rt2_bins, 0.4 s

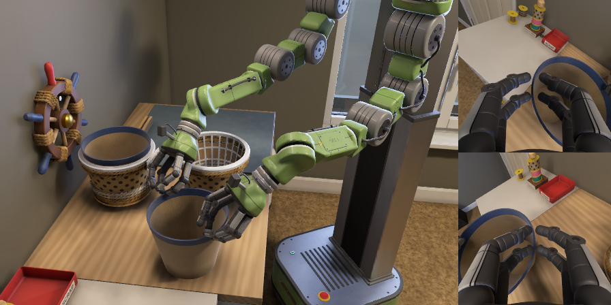R 761 177 975, 61 48 -63, 47 -86 -20, 4, tips 19 -11 145, 18 9 144, -18 10 144, -18 -9 144. L 700 361 975, 78 -2 -63, 14 -97 20, 11, tips 19 14 145, 18 -14 145, -18 -13 145, -18 14 145. Base. Camera 933 1034 1613, -32 -79 -53, -93 37 2

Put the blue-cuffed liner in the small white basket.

0 128 128 122 128 128 128 223 128 129 128 128 128 128 128 128 128 128 128 128 128 128 121 128 128 128 223 128 128 128 128 128 128 128 128 128 128 128 128 128 128 128
